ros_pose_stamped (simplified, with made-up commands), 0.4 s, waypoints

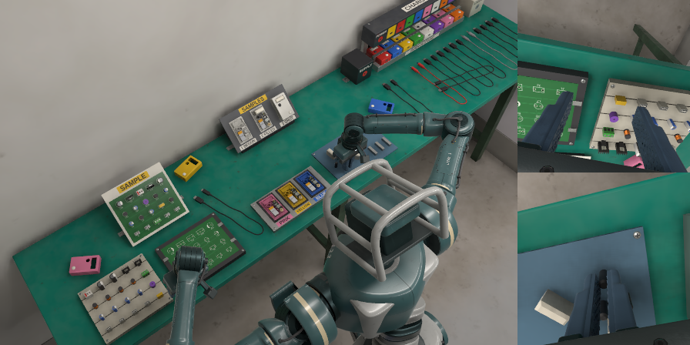R 420 -301 35, 0 0 -100, -1 100 0, 9. L 344 392 133, 22 14 -97, -1 99 14, 60. Base. Camera -282 543 1474, 49 -33 -81, -60 -80 -3
right_pose: {position: {x: 0.4205, y: -0.3009, z: 0.0354}, orientation: {x: -0.003, y: 1.000, z: 0.000, w: 0.001}}
right_gripper: {position: 0.0091}
left_pose: {position: {x: 0.3440, y: 0.3916, z: 0.1326}, orientation: {x: 0.004, y: 0.992, z: 0.069, w: 0.109}}
left_gripper: {position: 0.0604}
base: {forward: 0.0000, left: 0.0000, turn_left: 0.000}

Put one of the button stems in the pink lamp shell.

right_pose: {position: {x: 0.4231, y: -0.2868, z: 0.0768}, orientation: {x: -0.003, y: 1.000, z: 0.000, w: 0.002}}
right_gripper: {position: 0.0085}
left_pose: {position: {x: 0.3438, y: 0.3918, z: 0.1325}, orientation: {x: 0.004, y: 0.992, z: 0.068, w: 0.109}}
base: {forward: 0.0001, left: -0.0002, turn_left: 0.000}
